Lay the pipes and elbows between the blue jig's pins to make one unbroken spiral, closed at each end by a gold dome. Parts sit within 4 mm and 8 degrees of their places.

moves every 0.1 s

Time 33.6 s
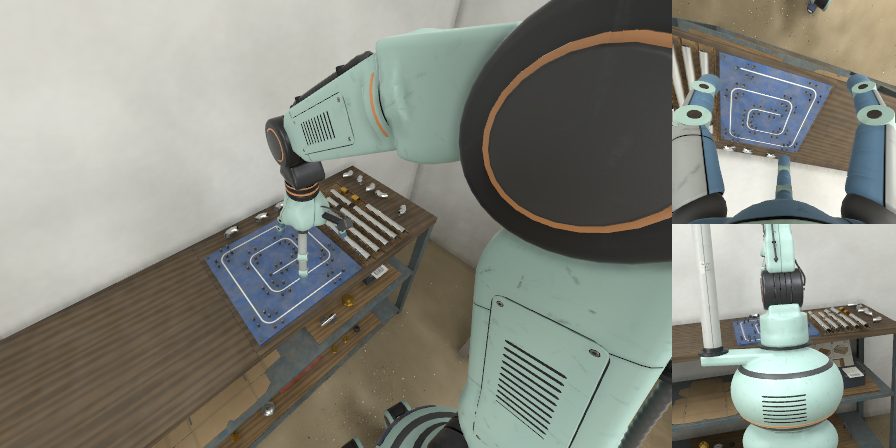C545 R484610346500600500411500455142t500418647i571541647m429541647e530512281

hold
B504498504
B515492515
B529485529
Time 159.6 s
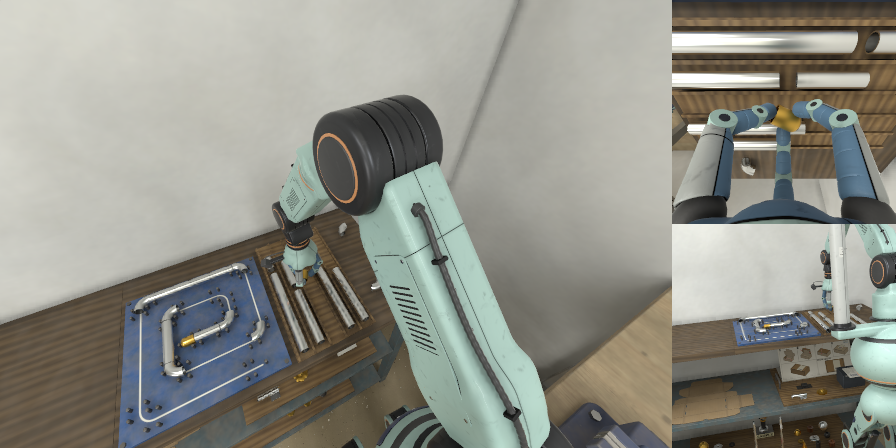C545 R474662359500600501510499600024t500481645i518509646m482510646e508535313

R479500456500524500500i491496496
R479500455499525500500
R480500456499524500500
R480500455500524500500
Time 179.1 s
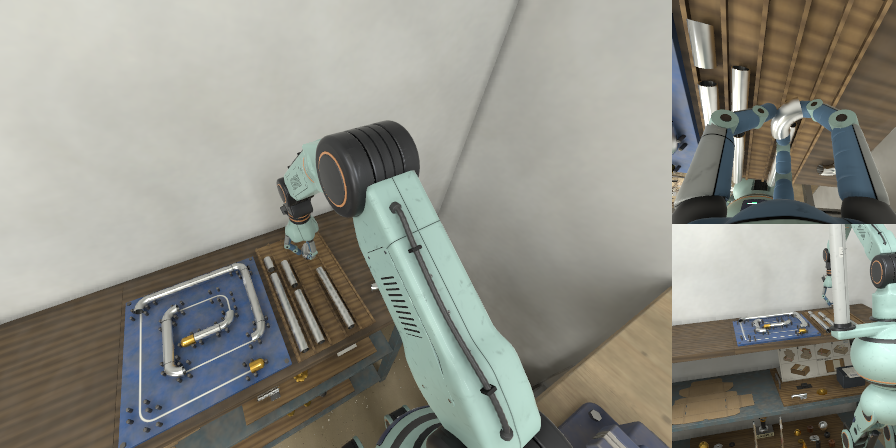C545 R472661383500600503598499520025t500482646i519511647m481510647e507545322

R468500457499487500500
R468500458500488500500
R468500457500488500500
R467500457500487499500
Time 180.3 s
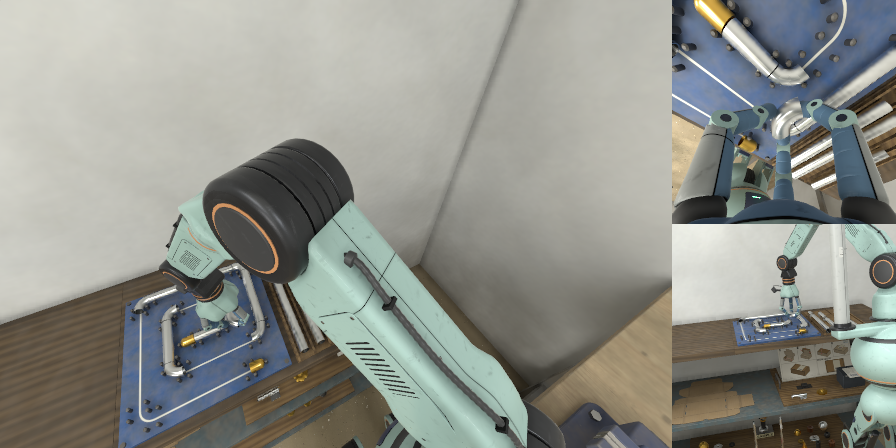C545 R430662327501600505572496570025t500482646i519511647m481510647e486540296

R467501457500488500500
R468502457500488500500
R469503459500488500500
R468504458500487499500
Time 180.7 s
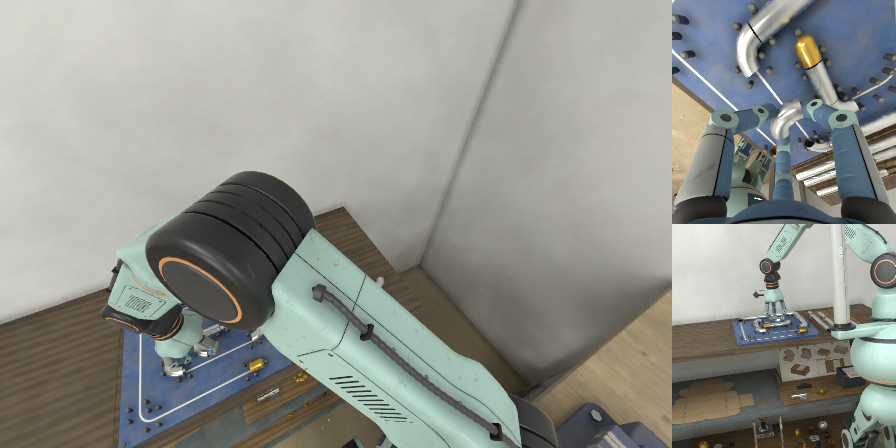C545 R416662308501600506558495582025t500482646i519511647m481510647e478543287

R467504458500487499500
R468505458500488500500
R469505458499488500500
R471505463500489500500
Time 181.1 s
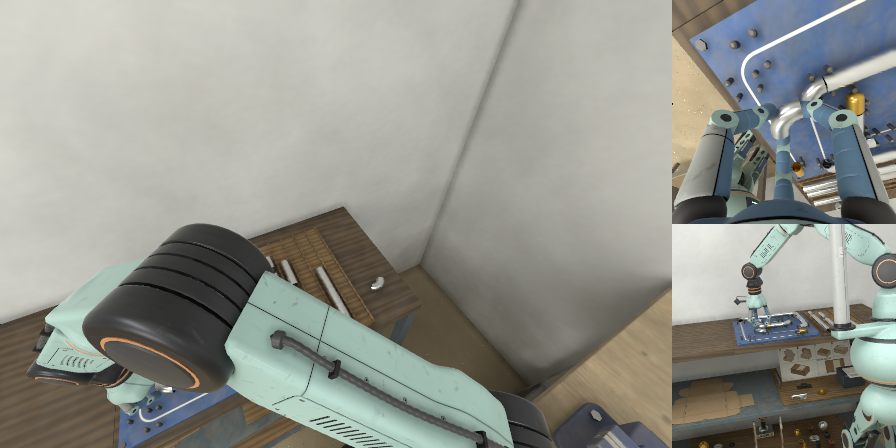C545 R401664290501600506541494591025t500482646i519511647m481510647e469550278

R475505468500490500500
R482504477500493500500
R488502485500496500500
R495501493
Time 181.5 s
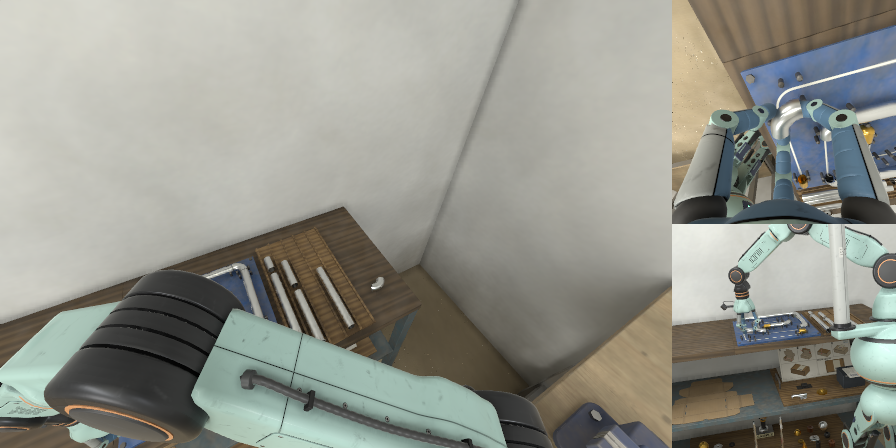C545 R393666279501600507530493595025t500482646i519511647m481510647e464556271

R499500498
hold
hold
R500504501499499500500
R500509501498499500500
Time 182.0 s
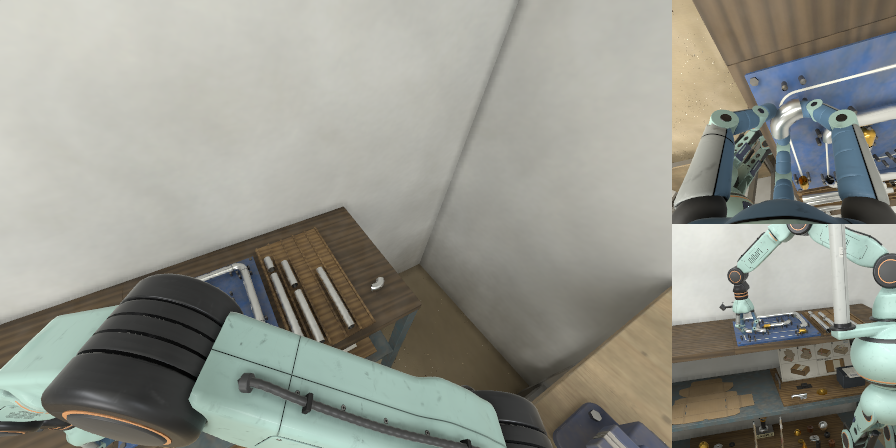C545 R392667278501600506530494595025t500482646i519511647m481510647e464556271

R500512500
R500512500
R500511500
R500509500
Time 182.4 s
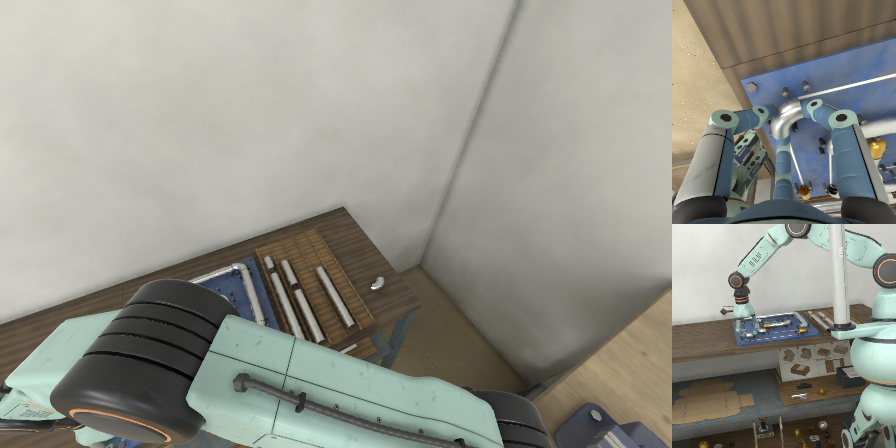C545 R392672278501600505529495595025t500482646i519511647m481510647e462559272

R500506500
R500504500t500505497
Rt500501498i493497496m507497496
Rt500493500i502502498m498502498
